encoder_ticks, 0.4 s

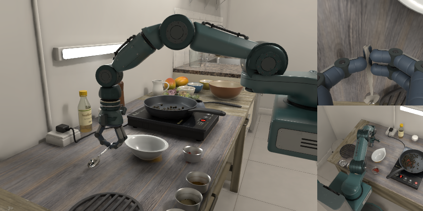R joints -11 -7 65 66 5 49 -172, 596 177 67, -1 6 -100, -99 -12 1, 3, tips 0 -11 108, 10 7 109, -10 7 110. Torso joints 729. Camera 158 744 426, 42 -86 -30, -90 -44 1
1921,1964,2782,2801,2104,2603,94,3,0,-11,108,10,7,109,-10,7,110,729

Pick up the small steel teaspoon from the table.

1919,1974,2682,2927,2105,2659,229,0,0,-2,102,10,0,105,-10,-2,104,729
